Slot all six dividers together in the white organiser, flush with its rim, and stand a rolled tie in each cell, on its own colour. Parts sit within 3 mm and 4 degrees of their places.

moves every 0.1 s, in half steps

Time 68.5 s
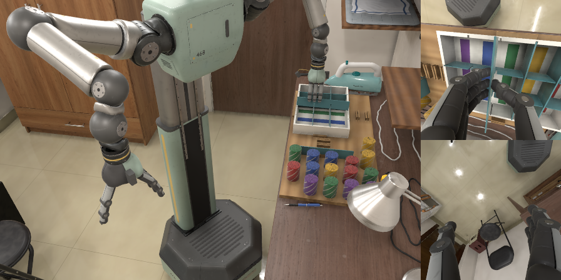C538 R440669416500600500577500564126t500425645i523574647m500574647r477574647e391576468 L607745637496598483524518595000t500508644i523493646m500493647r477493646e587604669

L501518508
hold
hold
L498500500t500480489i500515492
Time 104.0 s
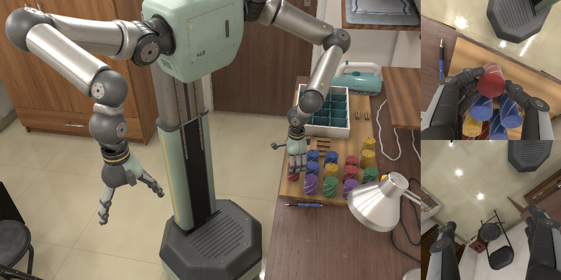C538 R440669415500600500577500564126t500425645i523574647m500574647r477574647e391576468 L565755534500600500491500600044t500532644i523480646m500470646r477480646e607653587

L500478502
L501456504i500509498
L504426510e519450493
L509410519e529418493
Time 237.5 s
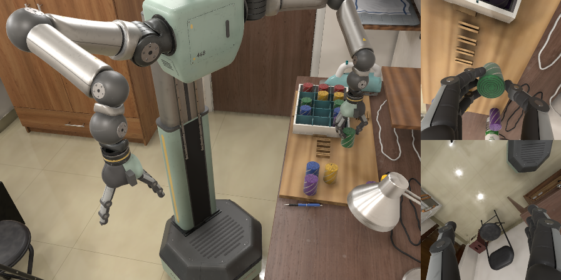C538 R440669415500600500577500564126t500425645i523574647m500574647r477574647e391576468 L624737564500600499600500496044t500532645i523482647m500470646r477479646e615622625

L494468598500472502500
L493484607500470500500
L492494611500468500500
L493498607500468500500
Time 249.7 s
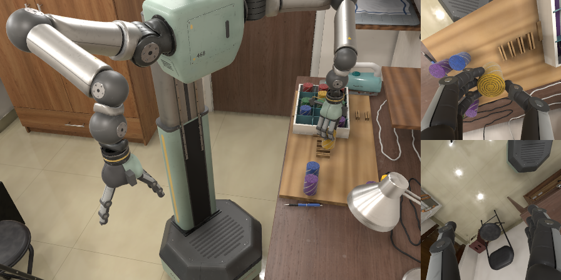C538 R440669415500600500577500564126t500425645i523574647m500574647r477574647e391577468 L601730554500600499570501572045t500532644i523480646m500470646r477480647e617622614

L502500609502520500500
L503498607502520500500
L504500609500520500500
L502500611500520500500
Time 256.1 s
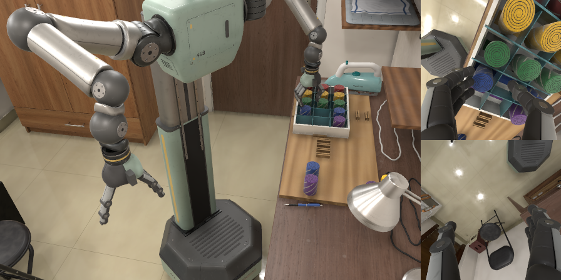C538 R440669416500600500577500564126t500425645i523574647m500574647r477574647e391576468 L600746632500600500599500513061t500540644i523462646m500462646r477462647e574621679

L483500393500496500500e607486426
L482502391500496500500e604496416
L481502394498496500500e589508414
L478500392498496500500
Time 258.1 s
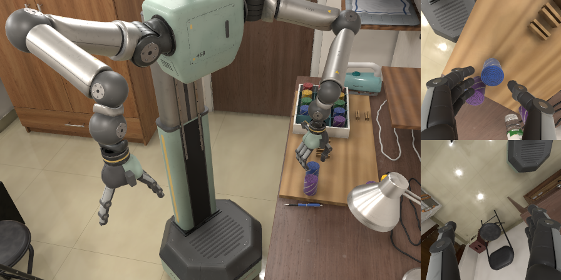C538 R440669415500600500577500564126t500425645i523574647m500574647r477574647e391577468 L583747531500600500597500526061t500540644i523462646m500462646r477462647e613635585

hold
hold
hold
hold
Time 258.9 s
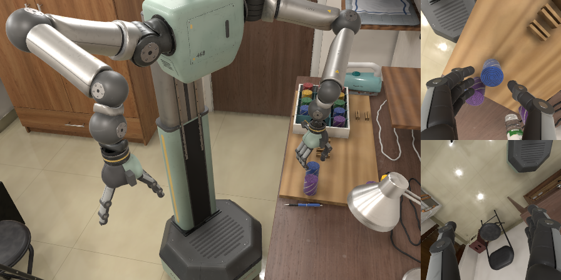C538 R440669415500600500577500564126t500425645i523574647m500574647r477574647e391576468 L583747531500600500597500526061t500540644i523462646m500462646r477462647e613635586

hold
L503514504
L503528506
L501534506
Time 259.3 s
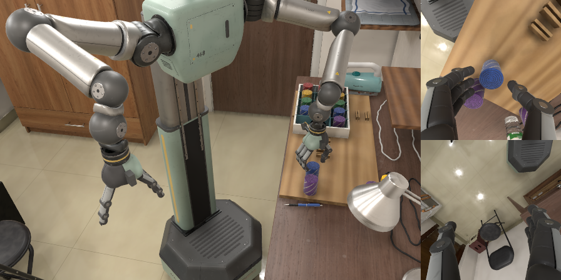C538 R440669415500600500577500564126t500425645i523574647m500574647r477574647e391577468 L583751532500600500597500526061t500540644i523462646m500462646r477462647e613637586

L500530502
L500520502
L501508504
hold
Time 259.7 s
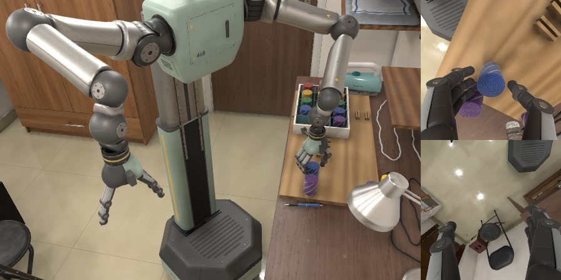C538 R440669415500600500577500564126t500425645i523574647m500574647r477574647e391576468 L583755532500600500597500526061t500540644i523462646m500462646r477462647e612640585

hold
Lt500498500i500502500m500502500r500502500
Lt500495500i500505500m500505500r500505500
hold
Lt500495500i500505500m500505500r500505500
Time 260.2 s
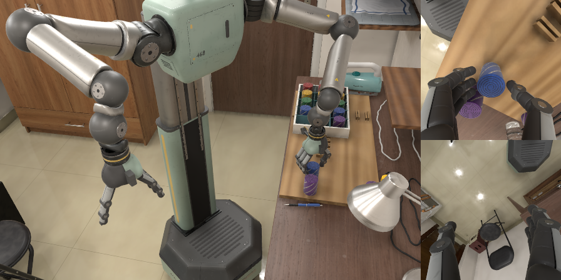C538 R440669415500600500577500564126t500425645i523574647m500574647r477574647e391577468 L583755532500600500597500526055t500537644i523466646m500465646r477465647e612640585

Lt500495500i500505500m500505500r500505500
Li500505500m500505500r500505500
Lt500495500i500505500m500505500r500505500
Lt500501500i500505500m500499500r500505500
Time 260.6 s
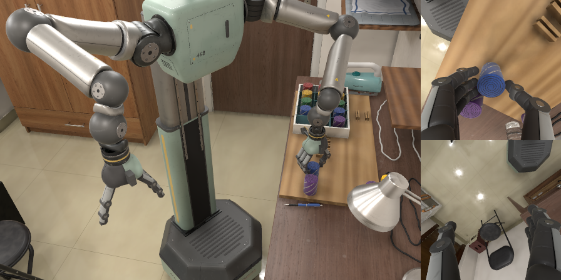C538 R440669415500600500577500564126t500425645i523574647m500574647r477574647e391576468 L583755532500600500597500526047t500534645i523471647m500469646r477470647e612640585

Lt500501500i500505500m500499500r500505500
Li500505500r500505500
L500500502i500505500r500505500
Li500505500r500505500
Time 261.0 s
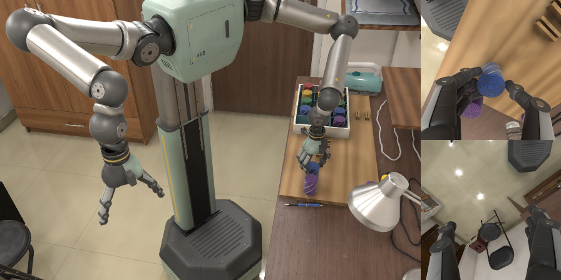C538 R440669415500600500577500564126t500425645i523574647m500574647r477574647e391576468 L583755532500600500597500526049t500535645i523477646m500468647r477476647e612640585

Li500505500r500505500
Li500505500r500505500
Li500505500r500505500
Lt500497500i500501500m500502500r500501500
Lt500490498i500503498m500505499r500503498
Lt500483497i500505498m500508499r500506498
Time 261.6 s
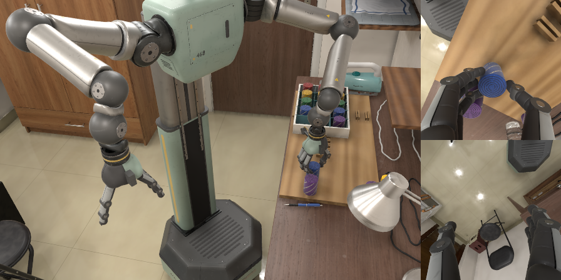C538 R440669415500600500577500564126t500425645i523574647m500574647r477574647e391576468 L583755532500600500597500526047t500535645i523481647m500470646r477480647e612640585

L500496502t500483496i500507497m500507498r500507497
L500480502t500483496i500509497m500508498r500509497
L501458504m500509498r500510497e509472505
L504432513498498500500e513458518
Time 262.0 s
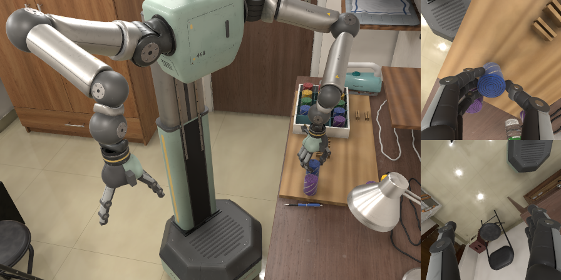C538 R440669415500600500577500564126t500425645i523574647m500574647r477574647e391577468 L583751532500600500597500526044t500532644i523481646m500470646r477480646e613637586

L507414529500494500500
L518428558500490500500
L526452585500488500500
L533476600500486500500
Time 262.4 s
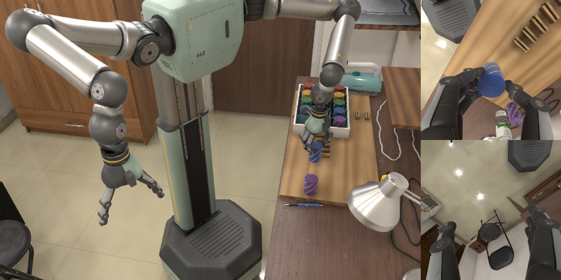C538 R440669415500600500577500564126t500425645i523574647m500574647r477574647e391577468 L587736543500600499595500532044t500532644i523481646m500470646r477480646e616628601

L535490602500484500500
L533498604500484500500
L533498602500484500500
L533500604502484500500
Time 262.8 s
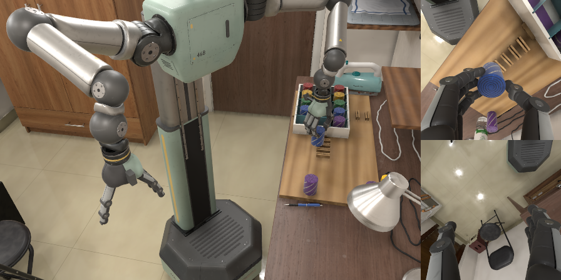C538 R440669415500600500577500564126t500425645i523574647m500574647r477574647e391576468 L594735565500600499590500543044t500532644i523481646m500471646r477480646e614625626

L533500604502484500500
L531500604500484500500
L531498604500484500500
L533498604500484500500
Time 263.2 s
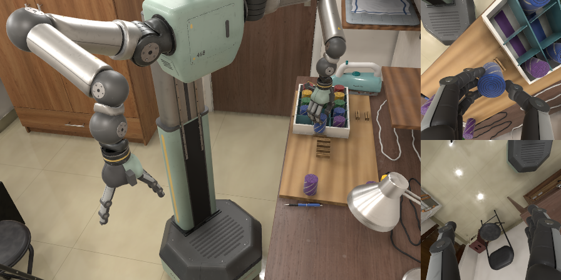C538 R440669415500600500577500564126t500425645i523574647m500574647r477574647e391576468 L602735587500600500584500554044t500532644i523481646m500471646r477480646e604622649

L533500602500484500500
L533500604500482500500e437484575
L533500602500484500500e438488567
L530504598500484500500e444490556
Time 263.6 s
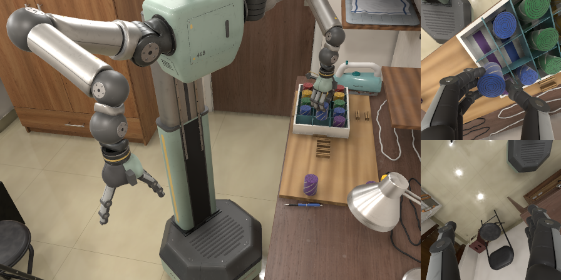C538 R440669416500600500577500564126t500425645i523574647m500574647r477574647e391576468 L609735610500600499577500564044t500532644i523481646m500471646r477481646e591618666

L530510594502484500500
L522516573502488498500
L513518544500494498500
L506512521
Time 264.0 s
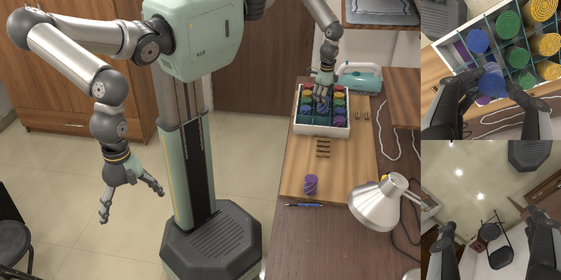C538 R440669416500600500577500564126t500425645i523574647m500574647r477574647e391576468 L614739625501600500571500571044t500532644i523481646m500471646r477482646e584616672

hold
hold
hold
hold
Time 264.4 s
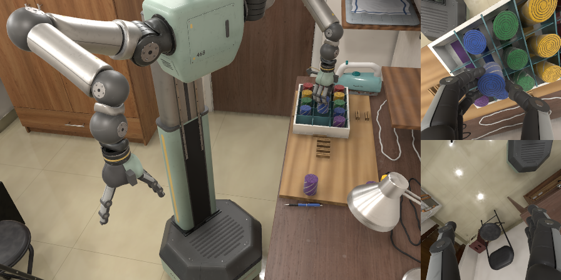C538 R440669416500600500577500564126t500425645i523574647m500574647r477574647e391576468 L614739626501600500571500571044t500532644i523481646m500471646r477482646e584616672

hold
hold
L498498500
L498498498
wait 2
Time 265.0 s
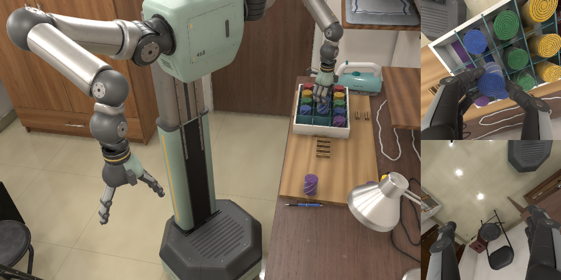C538 R440669416500600500577500564126t500425645i523574647m500574647r477574647e391576468 L614739626501600500571500571044t500532644i523481646m500471646r477482646e584616672

hold
L496514503
L496532503
L496550503
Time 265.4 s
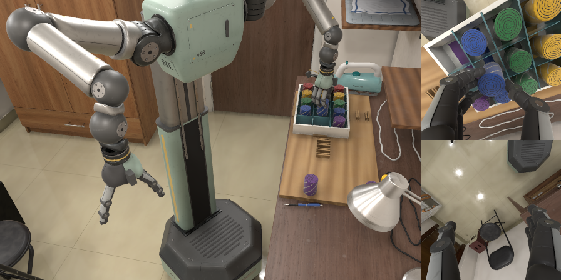C538 R440669416500600500577500564126t500425645i523574647m500574647r477574647e391576468 L614744626501600500571500571044t500532644i523481646m500471646r477482646e586617670

L498560502
L498548500
L498530500
L498514502e518500485
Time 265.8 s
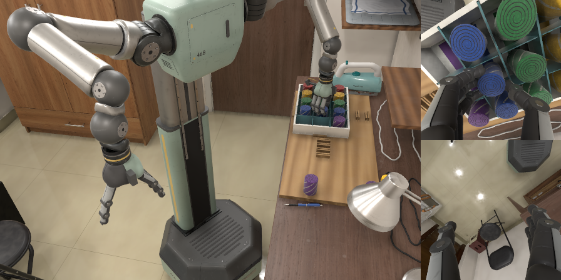C538 R440669415500600500577500564126t500425645i523574647m500574647r477574647e391576468 L614754626501600500571500571044t500532644i523482646m500471646r477482646e593619664

L498504502t500488497i500506499m500506499r500506498
Lt500496500i500502500m500502500r500502500
Lt500501500i500499500m500499500r500499500
hold
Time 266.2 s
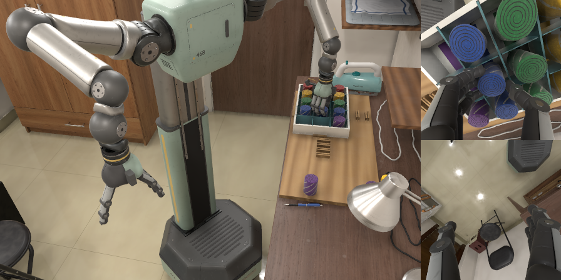C538 R440669416500600500577500564126t500425645i523574647m500574647r477574647e391576468 L614754626501600500571500571047t500534645i523481646m500470646r477481646e594619663

Li500499500m500499500r500499500
Lt500500499i500498500m500499500r500498500
Lt500502500i500496500m500497500r500496500
Lt500507500i500488500m500493500r500489500
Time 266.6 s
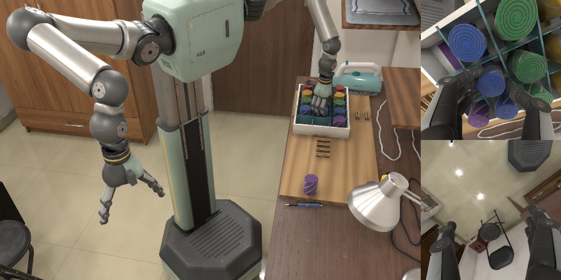C538 R440669416500600500577500564126t500425645i523574647m500574647r477574647e391576468 L614754626501600500571500571050t500535644i523479646m500468646r477479646e594619663

Lt500508500i500482500m500492500r500482500
L498500500t500505500i500481500r500480500
Lt500501500i500491500m500498500r500490500
Lt500499500i500498500m500501500r500498500
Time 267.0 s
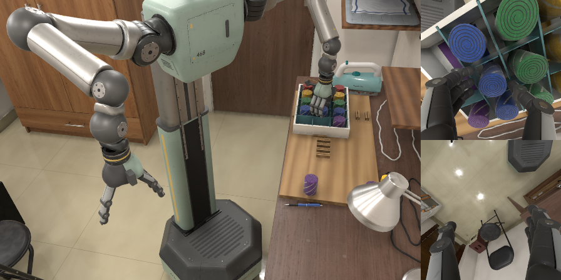C538 R440669416500600500577500564126t500425645i523574647m500574647r477574647e391576468 L614754626501600500571500571060t500540645i523463646m500462646r477462646e594619663

Lt500498500
Lt500497500m500502500
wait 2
L498494502t500501500i500499500m500499500r500499500
L498478500
L501460492
